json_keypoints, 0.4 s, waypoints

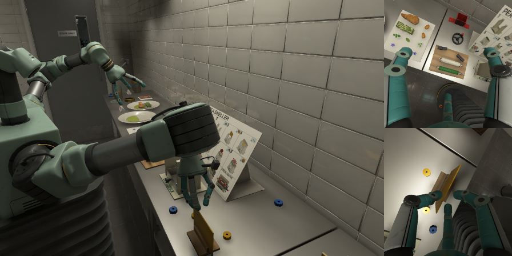R 399 -344 131, -12 -41 -91, -96 28 0, 26, tips 0 -22 147, 18 11 146, -18 10 147. L 526 329 347, 56 -11 -82, 49 -76 44, 142, tips 0 82 147, 71 -41 147, -71 -41 147. Base. Camera 9 -805 618, 58 73 -37, 78 -63 -2
{"right": {"points": [413.0, -294.7, 239.9, 421.3, -350.1, 131.3, 377.0, -337.3, 131.2], "thumb": [0.0, -21.5, 146.5], "index": [18.2, 10.6, 146.3], "middle": [-17.9, 10.3, 146.8]}, "left": {"points": [459.0, 343.0, 445.4, 565.8, 268.2, 382.4, 486.6, 390.7, 311.5], "thumb": [0.0, 82.0, 146.6], "index": [71.1, -41.0, 146.5], "middle": [-71.1, -41.0, 146.5]}, "base": [0.0, 0.0, 0.000]}

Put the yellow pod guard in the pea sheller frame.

{"right": {"points": [407.4, -314.1, 198.7, 417.5, -370.0, 90.1, 369.5, -356.2, 90.0], "thumb": [0.0, -22.8, 146.5], "index": [19.7, 11.8, 146.4], "middle": [-19.5, 11.1, 146.8]}, "left": {"points": [459.1, 342.5, 445.5, 565.8, 267.8, 382.4, 486.7, 390.3, 311.7]}, "base": [0.0, 0.2, 0.000]}
